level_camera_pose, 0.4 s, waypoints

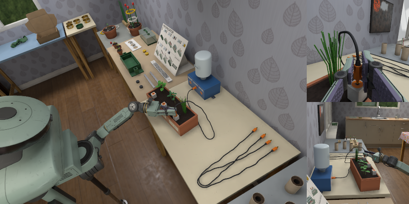R -53 835 720, 95 -3 -32, -32 -1 -95, 13. Base. Camera 1001, -14 71 69, 98 20 0
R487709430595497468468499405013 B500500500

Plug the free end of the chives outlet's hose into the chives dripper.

R487713430595500468468498405000
